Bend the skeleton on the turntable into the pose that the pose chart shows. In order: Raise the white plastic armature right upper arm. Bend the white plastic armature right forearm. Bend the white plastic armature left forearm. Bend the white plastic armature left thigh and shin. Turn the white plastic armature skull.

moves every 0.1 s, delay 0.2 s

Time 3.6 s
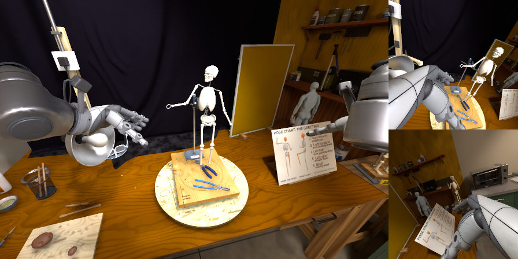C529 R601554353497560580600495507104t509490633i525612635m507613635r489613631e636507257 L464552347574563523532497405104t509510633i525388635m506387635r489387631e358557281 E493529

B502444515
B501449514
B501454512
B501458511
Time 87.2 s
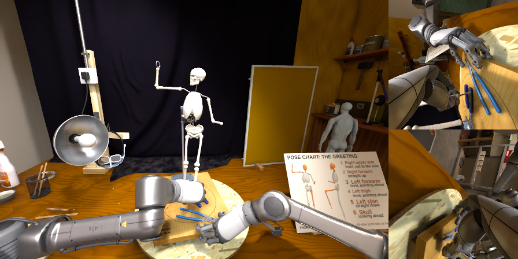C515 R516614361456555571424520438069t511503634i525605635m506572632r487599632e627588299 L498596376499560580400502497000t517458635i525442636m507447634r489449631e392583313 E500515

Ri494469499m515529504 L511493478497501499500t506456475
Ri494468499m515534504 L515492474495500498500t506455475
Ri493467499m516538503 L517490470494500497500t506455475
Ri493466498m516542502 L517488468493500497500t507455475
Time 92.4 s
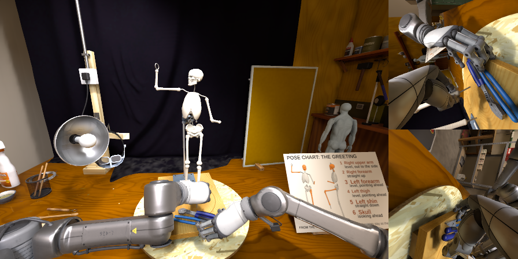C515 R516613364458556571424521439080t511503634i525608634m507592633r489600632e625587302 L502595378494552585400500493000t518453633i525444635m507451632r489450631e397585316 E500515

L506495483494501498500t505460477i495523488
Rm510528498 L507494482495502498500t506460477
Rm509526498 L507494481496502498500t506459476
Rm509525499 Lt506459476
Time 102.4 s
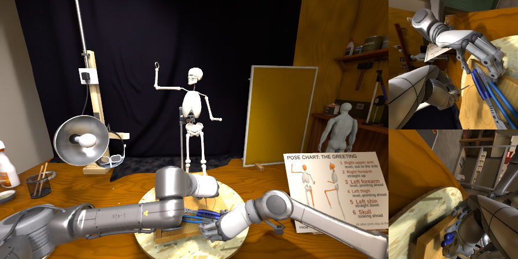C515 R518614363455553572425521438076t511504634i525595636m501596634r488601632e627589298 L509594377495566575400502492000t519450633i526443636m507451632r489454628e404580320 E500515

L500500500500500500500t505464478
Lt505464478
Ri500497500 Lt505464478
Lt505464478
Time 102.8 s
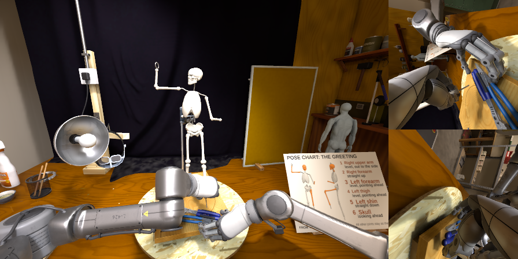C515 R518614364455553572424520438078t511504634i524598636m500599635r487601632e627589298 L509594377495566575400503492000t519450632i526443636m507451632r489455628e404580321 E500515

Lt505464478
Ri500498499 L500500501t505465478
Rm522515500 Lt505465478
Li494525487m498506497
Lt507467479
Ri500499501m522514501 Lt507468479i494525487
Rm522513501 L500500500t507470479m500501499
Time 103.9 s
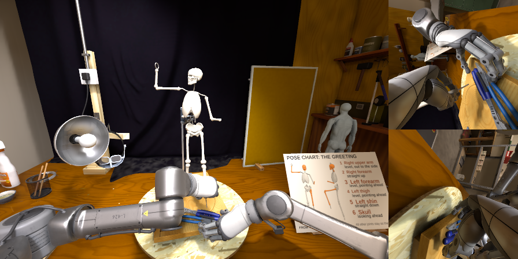C515 R518614364455552572424520438080t511503633i525598635m500601635r487601632e627589298 L509594378495566575400502492000t519447630i525442636m504455630r489456628e404580321 E500515

Lt499507499i502495502
Rm523508501 Lt499507500i500494502r500499500
Rm523507501 Lt499506501i501495502m499498501r500498500
Rm523506501 Lt498508502i499496500m499492503r500492501
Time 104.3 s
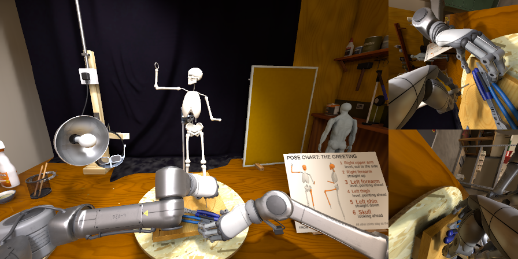C515 R518614364455552572424520438081t511503633i525600635m499603635r487600632e627589298 L509594378495566575400502492000t519449628i528440637m504454630r488456628e404580320 E500515

Rm523505501 Lt497514503i498495499m499488503r499483504
Ri499497500m522504501 Lt497517504i499491500m500484504r499479504
Rm522503501 Lt497516503i499491498m501484503r500482503
Rm522503501 Lt498513502i499491498m501486502r500486501
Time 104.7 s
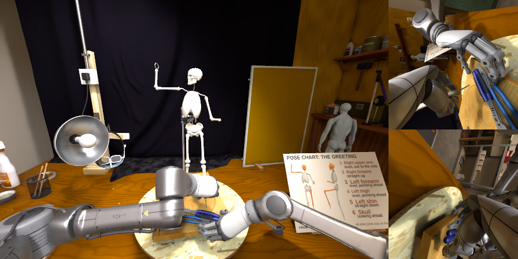C515 R518614364455552572424520438081t511503633i525599635m498603635r487600632e627589298 L509594378495566575400502492001t518458630i527435638m503447632r488448629e404580321 E500515

R501518501i500498501m522502501r502500499 Lt498512501i499492498m502484501r501489500
Lt498511500i499490499m502485500r501489500
Rm522501501 Lt498510501i499490500m502486500r501488500
Rr502501500 Lt499507501i499492500m501490500r500488500
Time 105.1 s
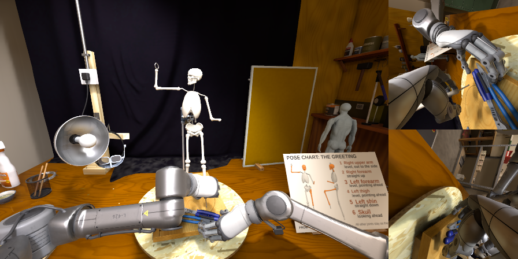C515 R518614364455552572424520438080t511503633i525598635m498602635r487599632e627590298 L509594378495566575400502492034t514476633i526424636m505428635r488428632e404580321 E500515

Rm521501501 Lt499503501
Rm521501501 Lm500498500
Rm521500501
hold
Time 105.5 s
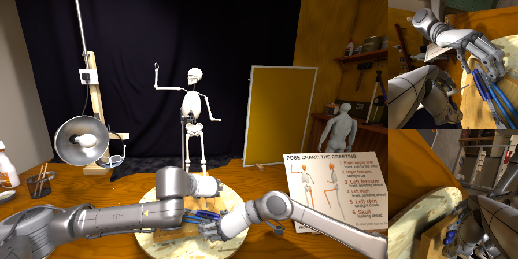C515 R518614364455552572424520438079t511503633i525597636m499601635r487598631e627590298 L509594378495566575400502492057t513486634i525414636m506414635r489414632e404580321 E500515

Ri499500499 L499500499t500499500
L499496494
Ri499501499m521500501 L499492489
Ri500501500m520500502 L500489487
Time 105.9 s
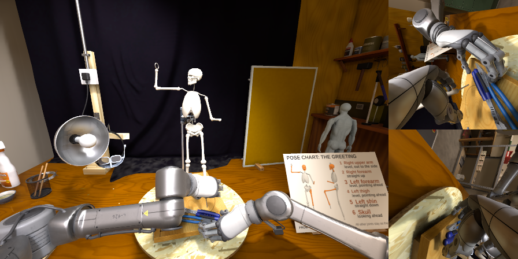C515 R518614364455552572424520438079t511503633i525597636m499600635r487597632e627590298 L509594378495566575400502492057t513486634i525413636m506413635r488412632e404580321 E500515

L500488487501501501500
L500491488505505506500
Rm520501502 L500494490509508512500
R501518502 L498495491512511517500
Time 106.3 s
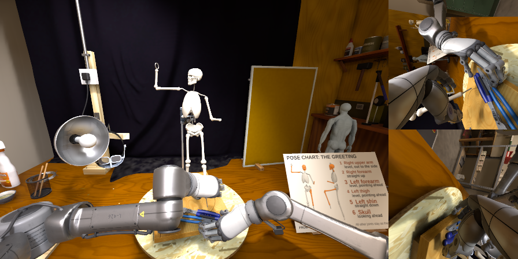C515 R518614364455552572424520438079t511503633i524598635m499599635r487597632e627590299 L509589372495565576400502492056t513485634i525413636m506413635r488412632e403578321 E500515

L496495492513512520500
L495495492514513520500
L494496493514513520500
L492496494514513521500
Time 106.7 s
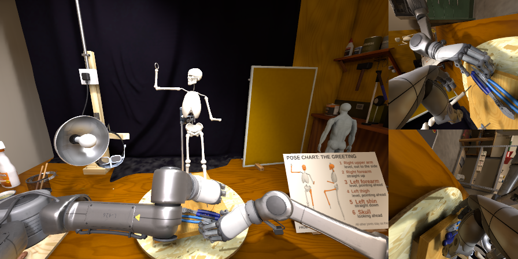C515 R518614364455552572424521438078t511503633i524598635m499598635r487597632e627590299 L509586368494550587403478506056t513485634i525413636m506413635r488412632e403569322 E500515

Rm520502502 L491497494515514521500
L489498496514513520500
L488498497514513520500
L488498498514513520500
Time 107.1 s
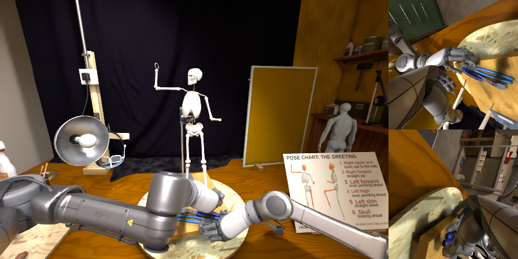C515 R518614364455552572424521438078t511503633i524598635m499598635r487597632e627590299 L506583365501528596417447516056t513485634i525413636m506413635r488412632e400559322 E500515

Rm521503502 L488498499514513520500
L487498500515513521500
L487498503515513521500
L490498507514513520500
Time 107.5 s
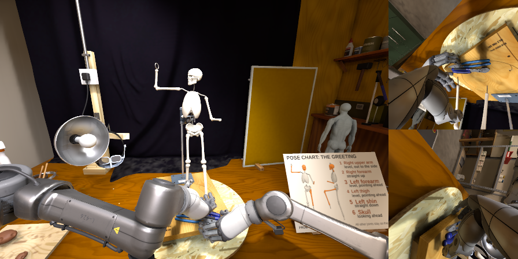C515 R518614364455552572424521438078t511503633i524598635m499598635r487597632e627590299 L502581364515508599441421516056t513485634i525413636m506413635r488412632e396551319 E500515

L493498510514513520500
L495499512514513521500
Rm521504502 L498499513515513521500
L499499514515513520500
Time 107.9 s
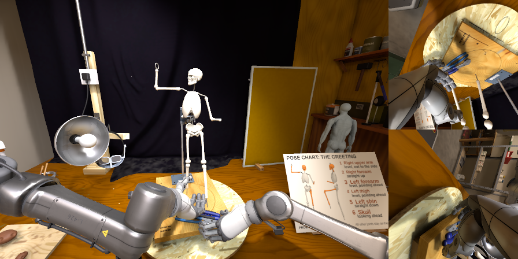C515 R518614364455552572424521438078t511503633i524598635m499598635r487597632e627590299 L498580366534494594471404505056t513485634i525413636m506413635r488412632e392544316 E500515

L499500514514513520500
Rr501503500 L499499513514513520500
L499499513514513520500
L500499513514513519500e502485497
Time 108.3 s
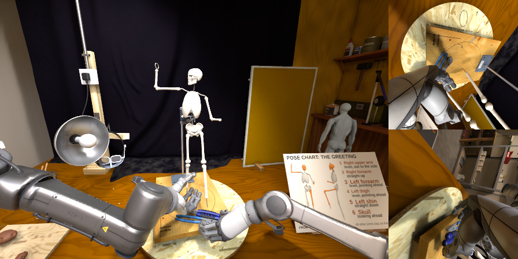C515 R518614364455552572424521438078t511503633i524598635m499598635r487597632e627590299 L499579371555488583501401485056t513485634i525413636m506413635r488412632e392538315 E500515

L500499512512511517500
L499499508509508513500
Rm522504502 L499500505506505508500
L500500503
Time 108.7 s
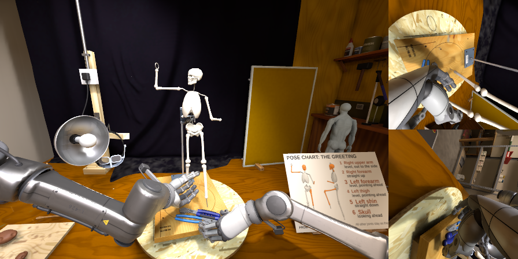C515 R518614364455552572424521438079t511503633i524598635m499598635r486597632e627589299 L499578376572491568524410463056t513485634i525413636m506413635r488412632e392532314 E500515

Rm522504502 L500500502500501501500
hold
L499501501
Rm522504502 L500501501500500500500
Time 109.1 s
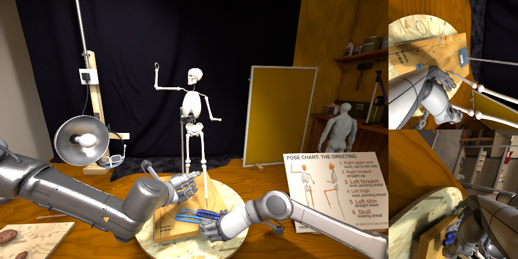C515 R518614364455552572424521438079t511503633i524598635m499599635r486597632e627589299 L500578377576493564528414457056t513485634i525413636m506413635r488412632e393531313 E500515

L503500503502501502500
L507498506503503504500
L511498509504505506500
L514498511505507506500
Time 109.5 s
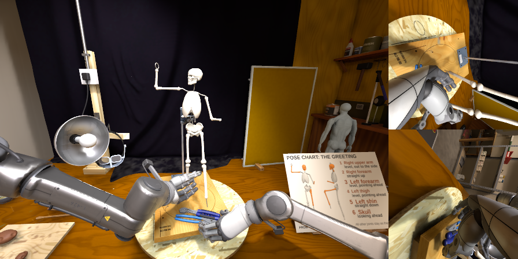C515 R518614364455552572424521438079t511503633i524598635m499599635r486597632e627589299 L500578377577494563530416455056t513485634i525413636m506413635r488412632e393531314 E500515

Rm521504502r502502499 L516499514503510501500
L518500515500512496500
L517500513498512494500
Rr502502500 L515500511496511494500
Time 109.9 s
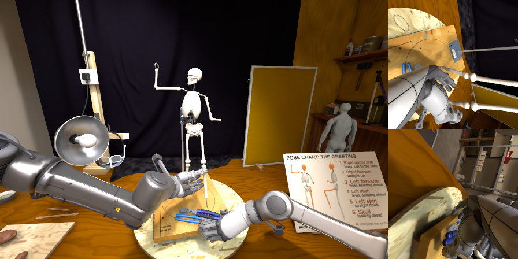C515 R518614364455552572424520438079t511503633i524598635m499599635r486597632e627590299 L507577382585494552527419447056t513485634i525413636m506413635r488412632e397530316 E500515

Rm521503502 L514500508496510495500
L512499506496508496500
L509500505496506496500
L507499503497505497500
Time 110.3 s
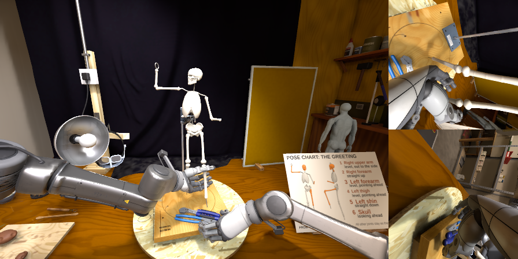C515 R518614364455552572424520438079t511503633i524598635m499599635r486597632e627590298 L515577385591489539512415448056t513485634i525413636m506413635r488412632e397537318 E500515

L503500502
Rm522503502
hold
hold
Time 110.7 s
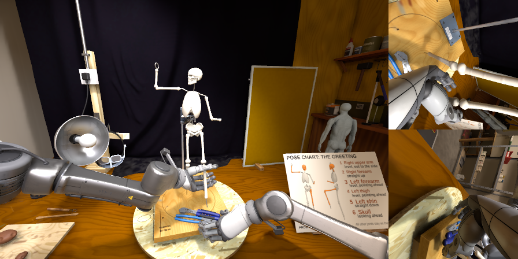C515 R518614364455552572424520438079t511503633i524598635m499599635r487597632e627590298 L517576386593488534507413450056t513485634i525413636m506413635r488412632e398539319 E500515

hold
hold
L500502502
Rm521502501 L500503502
L500502502
Rr501502500
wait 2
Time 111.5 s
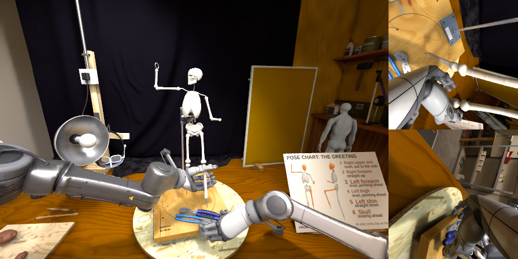C515 R518614364455552572424520438079t511503633i524598635m499599635r487597632e627590298 L517577387593488534507413450056t513485634i525413636m506413635r488412632e398539319 E500515

Lt501496500i500504499m500504500r500504500
hold
Rr502502499 Li500503500
hold
hold
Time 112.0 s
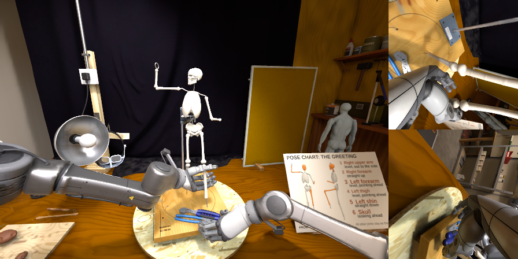C515 R518614364455552572424520438079t511503633i524598635m499599635r486597632e627590298 L518577387593488534507413450049t513482634i525417635m506417635r488416632e398539319 E500515

Rr502502500
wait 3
L499501501498500499500
Rm521501502 L499501501496501498500
L500500500494501498500
L500500500493501498500
L500501500492501497500
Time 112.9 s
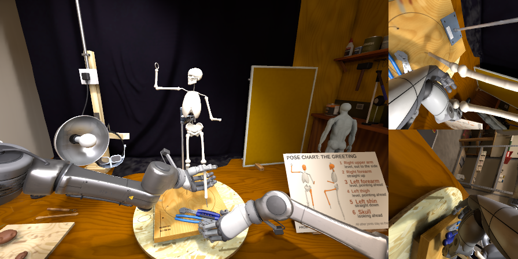C515 R518614364455552572424520438079t511503633i524598635m499599635r486597632e627589299 L517577387593487534505412453048t513481634i525417636m506417635r488416632e398539319 E500515

L499502501491501497500t500500501
Rm521502502 L499501502491501497500
L498501502491501496500t500498501
Rm521503502 L498502503491500496500t501495500
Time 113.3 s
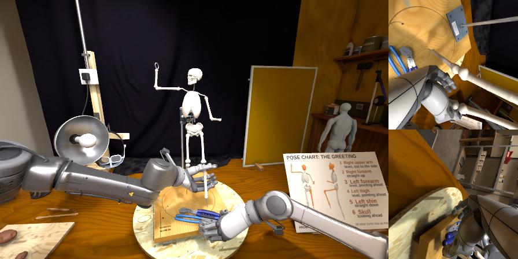C515 R518614364455552572424520438078t511503633i524598635m499598635r487597632e627589299 L518577386593487534501407463049t513483634i525417636m506417635r488416632e399537319 E500515

L497503504492499497500t501493499
Rm521505501 L496503504493498497500t502490498r499501499
Rm521506501r501502500 L496502504494499497500t502487497r497503499
Rm521507501 L496502504t503485497r496505499
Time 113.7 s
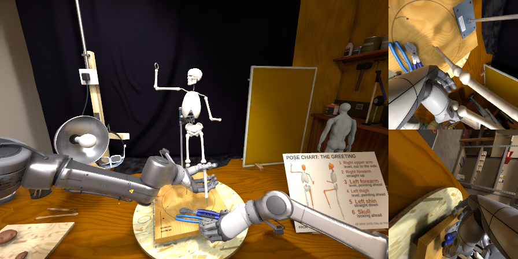C515 R518614364455552572424521438077t511503633i524598635m499596635r487597632e627589299 L518577386592487536497404474052t513485634i525417636m506417635r490415631e399535319 E500515

R500519502 L496503504495500498500t503484498r494506500
Rm522508501 Lt503485499r495507501
hold
Rm522509501
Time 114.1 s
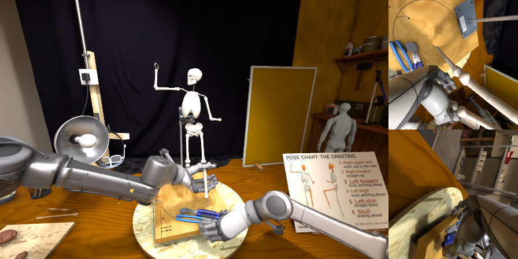C515 R518614364455552572424521438077t511503633i524598635m499596635r486597632e627589299 L518577387592487537497404474048t514481633i525417636m506417635r489416630e399535319 E500515

Rm522509502 L496503503492499496500
Rm522510502 L497503503490499495500
L497502503488500494500
Rm523511502 L497502503488499494500t500498502r501500500
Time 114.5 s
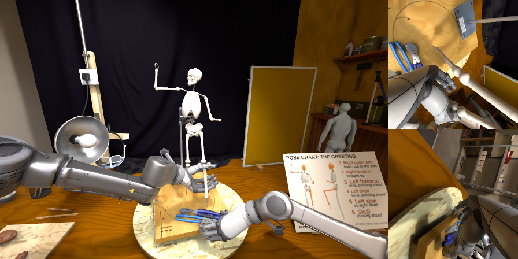C515 R518614364455552573424521438077t511503633i524598635m499596634r486598632e627590299 L518577387592487537498404473049t513482633i525417636m506417635r488417631e399535319 E500515

L497502503487499494500t500496502r500502500
Rm523512501 L498502502486499494500t501491502r499504501
Rm523512501 L498502502488499494500t503480501r496508501
Rm523512501 L499501502489499495500t504477500r494512501
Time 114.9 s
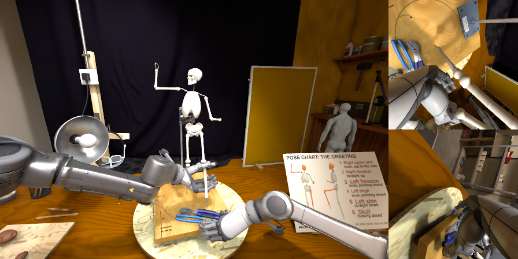C515 R518614364455552572424521438078t511503633i524598635m499596635r486598632e627590299 L517577387591487539495402479057t512490634i525417636m506417635r491413631e399534319 E500515

Rm524512501 L499501502489499495500t504476500
Rm524513501 L499502502
Rr501501500
Rm524513501
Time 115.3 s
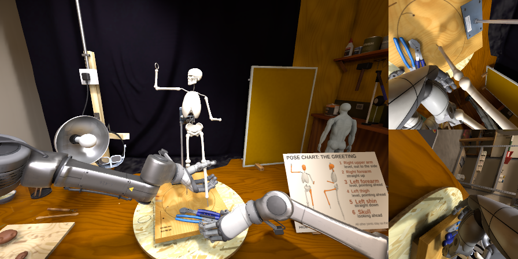C515 R518614364455552572424521438078t511503633i524598635m499597635r486598632e627590299 L517577387591486540493402481058t512491635i525417636m507417635r492412631e399535319 E500515

hold
L499504501486499495500
Rm524514501 L499505501484499495500
L499506500483499494500
L499507500481499494500
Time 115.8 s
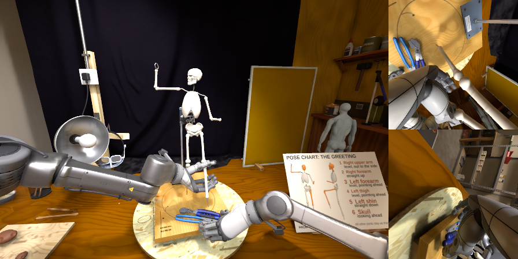C515 R518614364455552572424521438078t511503633i524598635m499597635r486598632e627590299 L517577387591486540493402481059t512492635i525417636m507417635r492412631e399534319 E500515

L499507499480499494500r494507500
R500519502 L499508499480499493500r494511499
L499508500481499492500r494514499
Rr501500500
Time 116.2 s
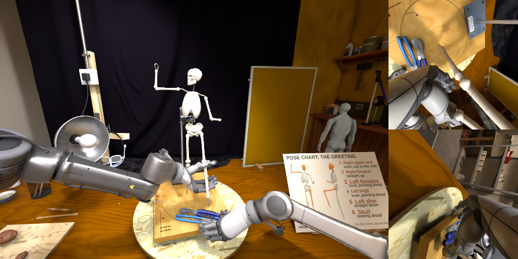C515 R518614364455552573424521438079t511503633i524598635m499599635r486599632e627590299 L517577387591489540494401486060t511493635i525417636m507417635r494413631e400531318 E500515

hold
Rm525510500r501500500 Lr494511501
Lm499507500r494503502
Rm526509500r501500500 Lm500508502r494505503
Lm499516495r494508503
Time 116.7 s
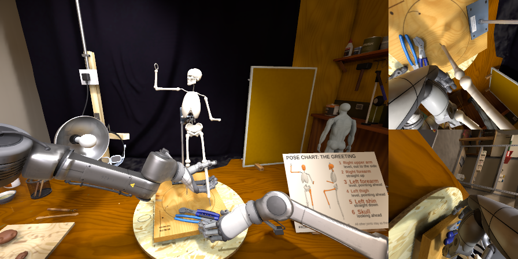C515 R518614364455552573424520438080t511503633i524598635m497601635r485599632e627590299 L518577387591490540495401488060t511494635i525417636m507418635r494415630e401529319 E500515

R499519501m526508500 Lm498517494
Rm526507500 Lm498516493r493513501
Lm499513495r493514500
Rm526506500 Lm499512495
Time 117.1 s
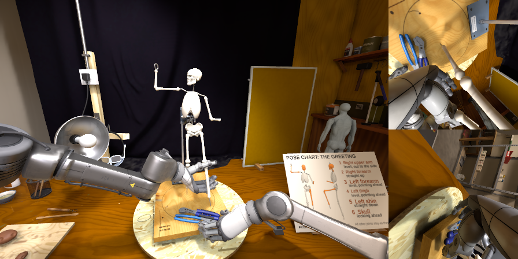C515 R518614364455552573424520438080t511503633i524599635m496601635r484599632e627590299 L518577387591490541495401488053t511494635i525417636m507433632r495410632e401529319 E500515

R500518501m526506501 Lm499512495
Rm526505501
Rm526504501
hold
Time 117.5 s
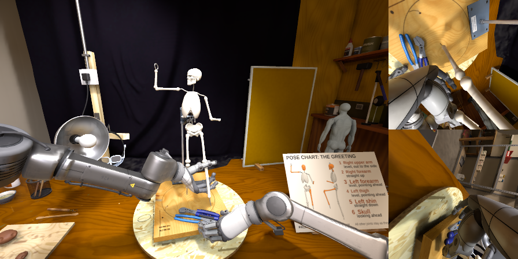C515 R518615364455552573424520438080t511503633i524599635m496601635r484599632e627590299 L518577387591490541494401489045t511494635i525417636m505449626r495412632e401529319 E500515

Rm526504501r501500500
Rm526503501
hold
Rm526502501 L498507500483501492500
L499507499481503491500
R500518501 L500506498481503490500
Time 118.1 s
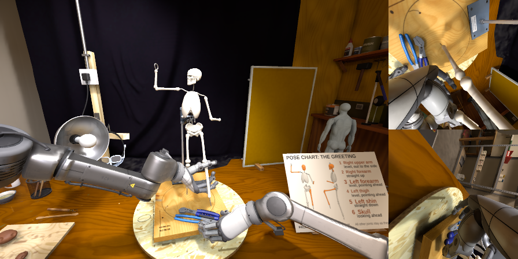C515 R518615364455552573424520438080t511503633i524599635m496600635r483599632e627590299 L518577387591490541494401488043t511494635i525417636m505453624r495412632e401529318 E500515

Rm526501502 L501506497479504489500
L502506496478504489500
L503506495477504489500
Rm526500501 L504506495475504489500
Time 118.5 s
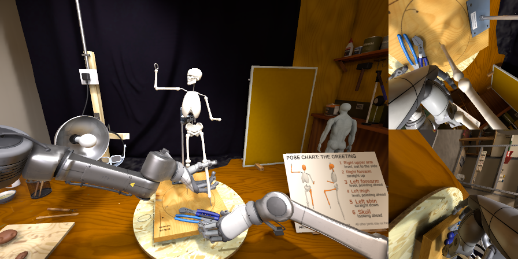C515 R518615364455552573424520438080t511503633i524599635m496600635r483599632e627590298 L518577386593489536492401490043t511495635i525417636m505453624r495411631e401530318 E500515

Rm526499501 L505506494474504489500m500501499r493514501
Rm526498501 L504506494473503490500t504474500
Rm527497501 Lr493516500
Rm527495502
